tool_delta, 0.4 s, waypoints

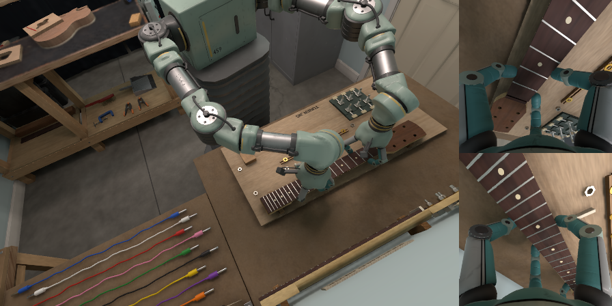R 143 691 272, 0 100 0, 58 0 81, 65, tips 0 -40 147, 37 22 147, -33 19 147. L 338 693 388, 0 100 0, -99 0 10, 56, tips 0 35 136, 34 -20 138, -30 -16 135. Base. Camera 739, -14 84 52, 99 16 0

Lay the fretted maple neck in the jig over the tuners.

R500500500500500500480t500512496i482489495m515492495 L500500498500500500481t500493504i484510498m511505501 B500500500
